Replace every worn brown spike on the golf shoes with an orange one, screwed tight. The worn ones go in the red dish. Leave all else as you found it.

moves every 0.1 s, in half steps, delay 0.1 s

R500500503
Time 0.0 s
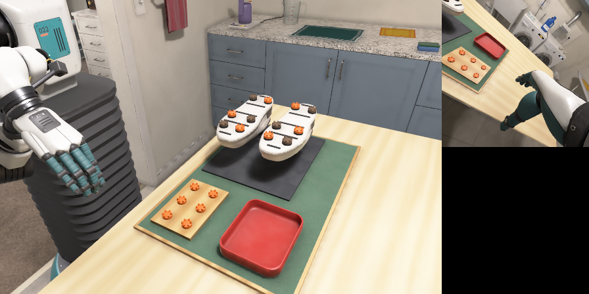C534 R427595370500600500586500449096t515488623i521606624m504606625r487607622l472604602e367612405

Rm500498500
Ri498500500m500481499r500489501l500498501
Ri496500500m500456485r500458494l502476507
Ri495500500m502445462r502436467l506446496
Rm502458456r503449447l507439468
Ri498500500m502482468r502476456l504462454
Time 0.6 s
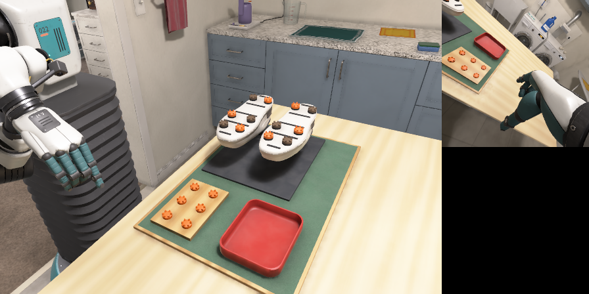C534 R427595370500600500586500449073t515488623i516605624m505548591r489543591l477551598e367612405

Rl502488463
Rm500499494l500500483
Rt500501500i500499500m500500496r500501495l501500494
Rt500511501i500489501
R501502502t500514501i500488501m500500498
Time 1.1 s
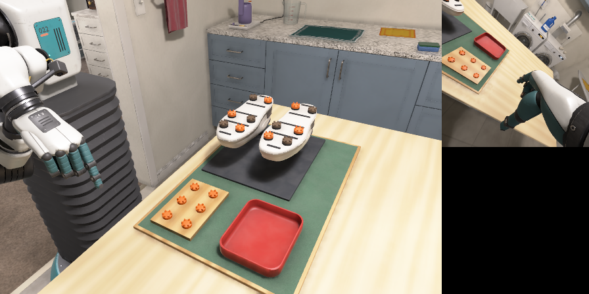C534 R427595370500600500586500449067t515491624i516601625m506544575r490540567l479539560e367612405

Rt500515501i500485501
Rt500513500i500486500
Rt500513500i500487500
Rt500513500i500488500
Rt500512500i500488500
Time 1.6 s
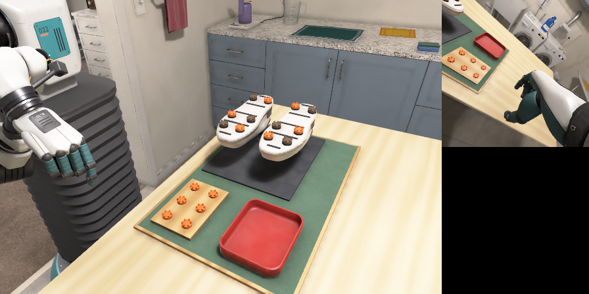C534 R427595370500600500586500449034t515513624i516579625m506544574r490540566l479539559e367612405

Rt500510500i500494500
Rt500507500i500495500
R498502504t500502500i499497500
R500502506t500498500i499500500
Rt501508498i501490498m500500499r500500499l500500499
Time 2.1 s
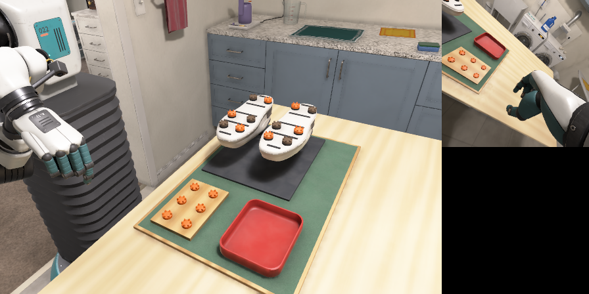C534 R427596370500600500586500449021t515522624i515571625m506544574r490540566l479539559e367612405

Rt500501500i500498500m500500501r500500499l500501500
Rt501510498i501490498m500500499r500500498l500500499
Rt499498501i499503501m500500501r500500501l500500501
Rr500500501
R500490503i499505501e499488498
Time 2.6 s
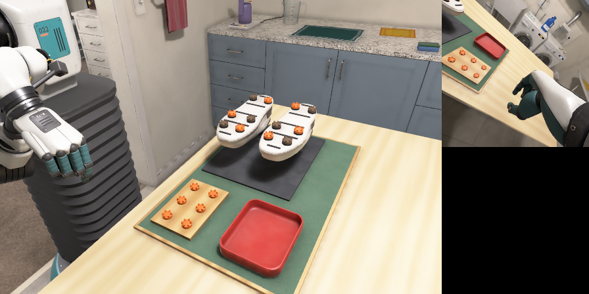C534 R427596370500600500586500449015t515526624i515568625m506543574r490540566l479539559e367613405

R500474503e500472500
R500454503t500499500e504454502
R500446503e507446502
R500448503e504448502
R500456503e503452503
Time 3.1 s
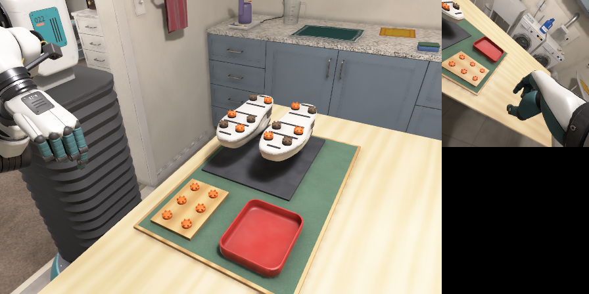C534 R427584370500600500586500449017t515524624i515569625m506543574r490540566l478539560e368602405

R500462503e498456504
R500464503e498458504
R501464502e498458504
R503464503e500458503
R503470503e495462504
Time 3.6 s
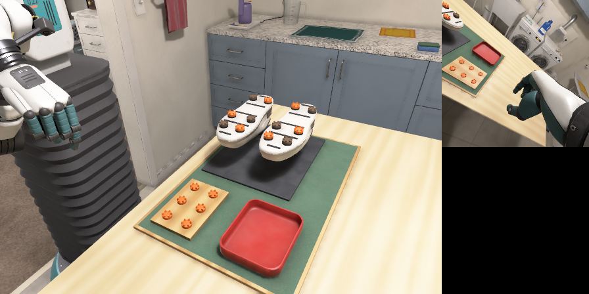C534 R427574370500600500586500449017t515524624i515569625m506543574r490540566l478539560e368591406

R500482503e491474505
hold
hold
R500504503
hold
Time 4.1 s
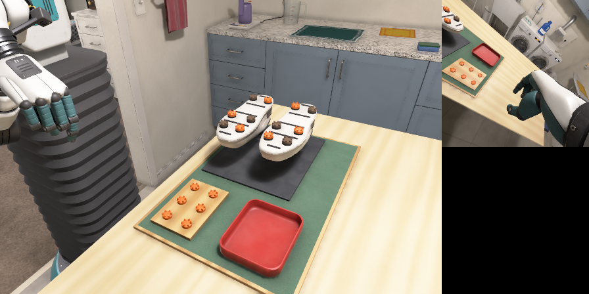C534 R427572371500600500586500449017t515524624i515569625m506543574r490540566l478539560e367588407

hold
B500500501
B503499508
B507499519
B512498532
B516497543
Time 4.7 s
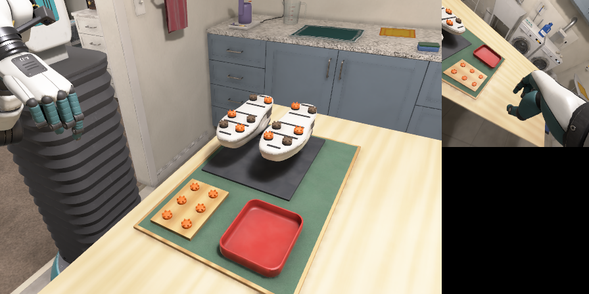C534 R432572372501600500588500452017t515524624i515569625m506543574r490540566l478539560e373588406

B519496554
B522496562
B525496568
B527496575
B528496578
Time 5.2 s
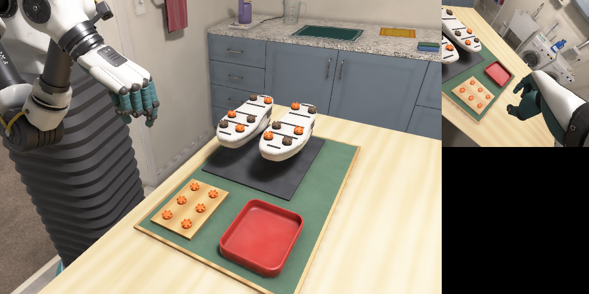C534 R467572383500600500596500473017t515524624i515569625m506543574r490540566l478539560e403588404

B529496581
B528496579
B527496576
B526496572
B523496566
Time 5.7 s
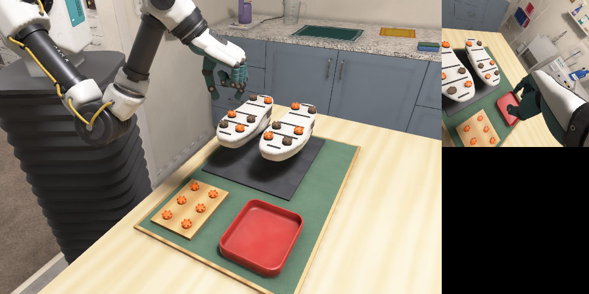C534 R507572410500600500600500501017t515524624i515569625m506543574r490540566l478539560e440588412

B520497557
B517497548
B514497537
B509498526
B504499513
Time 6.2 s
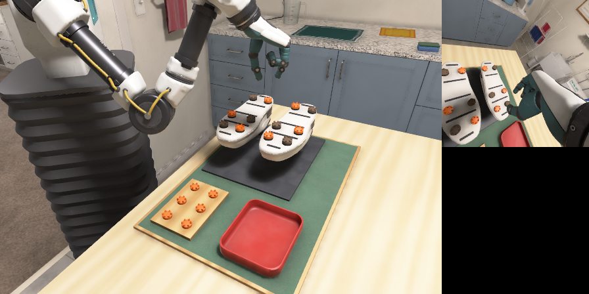C534 R528572433500600500598500519017t515524624i515569625m506543574r490540566l478539560e459588420

hold
hold
hold
hold
hold
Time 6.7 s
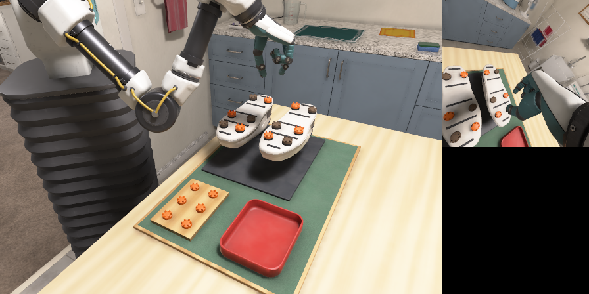C534 R528572434500600500598500521017t515524624i515569625m506543574r490540566l478539560e460588421

R502504506
R508508509500502500500
R516516515500510500500
R524522519500520500500
R534528526500534500500
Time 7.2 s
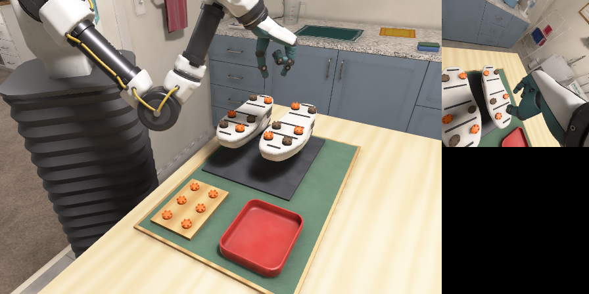C534 R531574436500600501599500516017t515524624i515569625m506543574r490540566l478539560e460589428

R539534530497546500500
R544540536497558500500
R547542539497564500500
R550542539499566498500
R550544539499568498500
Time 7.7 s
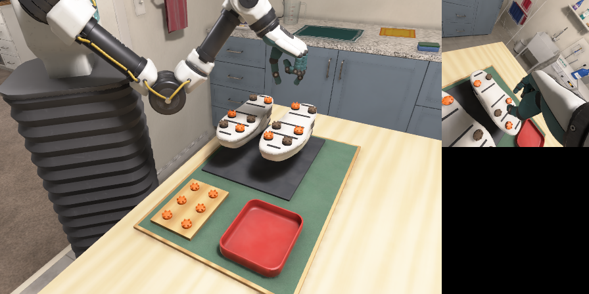C534 R542583444499600500596501471017t515524624i515569625m506543574r490540566l478539560e461587453

R550542536499568498500
R549542537499566498500
R549542537499564498500
R549542537500564500500
R545540533500560500500
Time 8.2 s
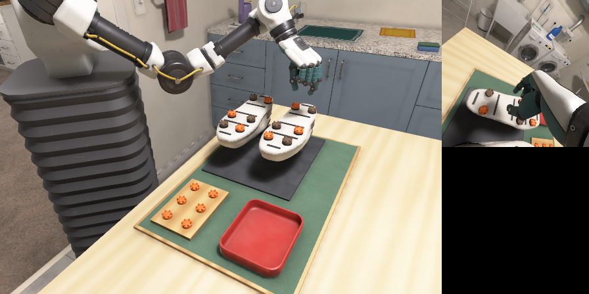C534 R555593453500600500565500424017t515524624i515569625m506543574r490540566l478539560e467576464

R538538528500552500500
R526534520500542497500
R515530514500532497500
R507522508500520500500
R503514503
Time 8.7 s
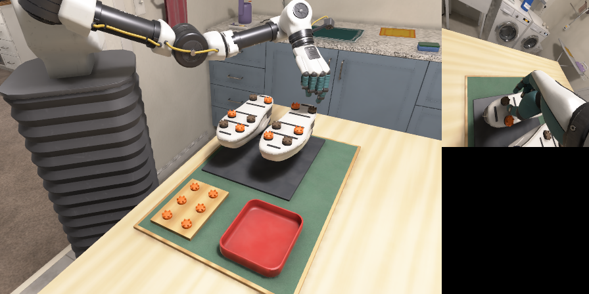C534 R562602458500600500531500405017t515524624i515569625m506543574r490540566l478539560e476561467

hold
R497504500
hold
hold
hold
R497508500
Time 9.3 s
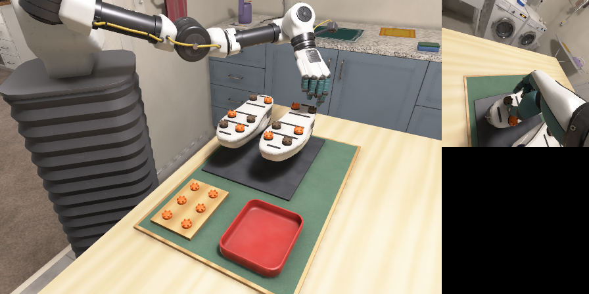C534 R563603458499600500530500405017t515524624i515569625m506543574r490540566l478539560e476560467

R496516498
R495528497
R496532498500502497500
R497528500
R498516501
